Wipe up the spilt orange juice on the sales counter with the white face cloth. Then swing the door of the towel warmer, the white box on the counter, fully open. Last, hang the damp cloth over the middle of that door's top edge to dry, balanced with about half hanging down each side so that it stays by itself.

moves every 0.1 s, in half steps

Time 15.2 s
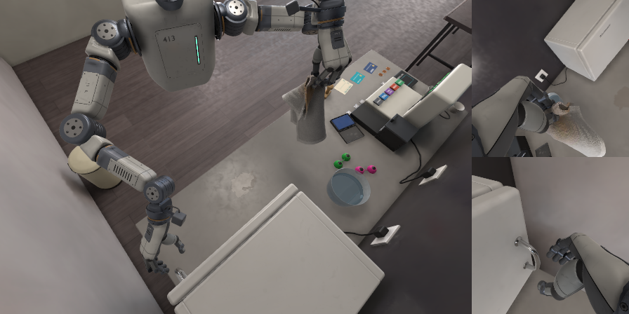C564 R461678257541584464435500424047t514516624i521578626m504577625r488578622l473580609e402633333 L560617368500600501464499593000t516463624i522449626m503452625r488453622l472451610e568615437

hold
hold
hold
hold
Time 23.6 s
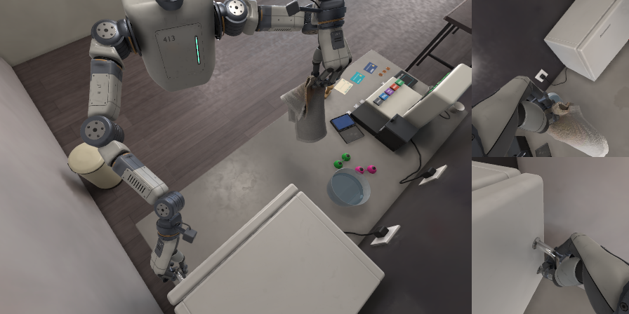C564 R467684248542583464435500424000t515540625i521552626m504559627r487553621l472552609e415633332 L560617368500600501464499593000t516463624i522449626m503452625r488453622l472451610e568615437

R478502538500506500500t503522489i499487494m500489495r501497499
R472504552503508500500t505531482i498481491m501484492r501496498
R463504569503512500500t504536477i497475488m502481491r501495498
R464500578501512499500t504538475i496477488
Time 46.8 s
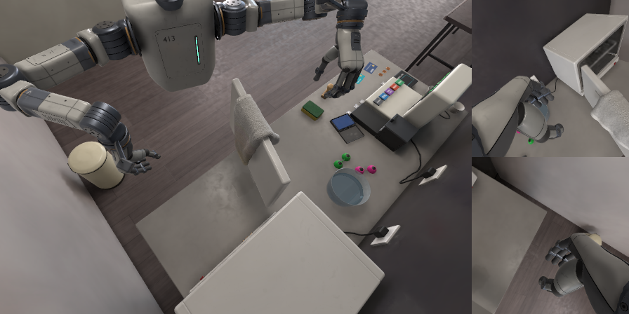C564 R443653321552579534433562458032t515523625i521570625m504571626r487571622l473573609e373605343 L563614363476597491464500593047t515485625i521422625m504422625r488422622l473420609e567608444

hold
hold
hold
hold
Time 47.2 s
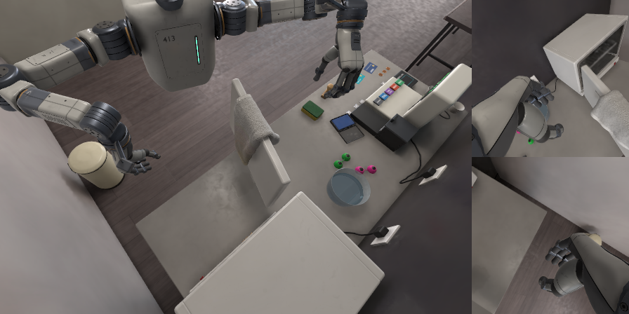C564 R443653321552579534433562458032t515523625i521570625m504571626r487571622l473573609e373605343 L563614363476597491464500593047t515485625i521422625m504422625r488422622l473420609e567608444

hold
hold
hold
hold
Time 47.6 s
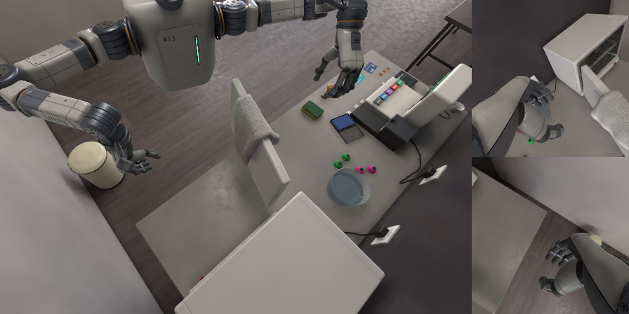C564 R443653321552579534433562458032t515523625i521570625m504571626r487571622l473573609e373605343 L563614363476597491464500593047t515485625i521422625m504422625r488422622l473420609e567608444

done
